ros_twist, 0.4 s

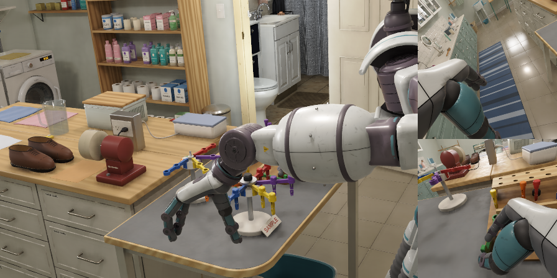R 456 -359 45, 26 66 -71, 93 -37 -1, 13, tips 22 35 153, 23 83 155, 9 54 93. L 423 601 335, 0 0 -100, -100 0 0, 119, tips 21 14 152, 30 -130 154, 6 -130 154. Base. Camera 2 1582 952, 35 -87 -35, -94 -33 -9

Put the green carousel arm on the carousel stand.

right_twist: {linear: {x: 0.006, y: 0.015, z: -0.014}, angular: {x: 0.00, y: 0.00, z: 0.00}}
right_gripper: {position: 0.014}
right_thumb: {thumb_x: 0.000, thumb_y: 0.000, thumb_z: 0.000}
right_index: {index_x: 0.000, index_y: 0.000, index_z: 0.000}
right_middle: {middle_x: 0.000, middle_y: 0.000, middle_z: 0.000}
left_twist: {linear: {x: 0.000, y: 0.000, z: 0.000}, angular: {x: 0.00, y: 0.00, z: 0.00}}
left_gripper: {position: 0.119}
left_thumb: {thumb_x: 0.000, thumb_y: 0.000, thumb_z: 0.000}
left_index: {index_x: 0.000, index_y: 0.000, index_z: 0.000}
left_middle: {middle_x: 0.000, middle_y: 0.000, middle_z: 0.000}
cmd_vel: {linear: {x: 0.000, y: 0.000}, angular: {z: 0.000}}
